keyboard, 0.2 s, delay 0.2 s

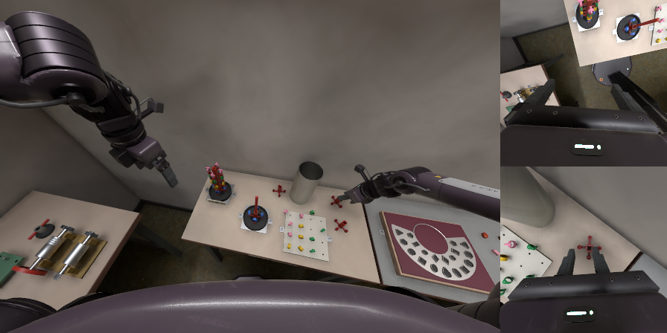R 418 665 361, -19 93 32, 87 1 49, 33. L -247 351 259, 0 100 0, 87 0 -48, 110. Base. Camera 756, 0 78 62, 100 0 0

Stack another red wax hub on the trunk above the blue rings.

R> f3 e1
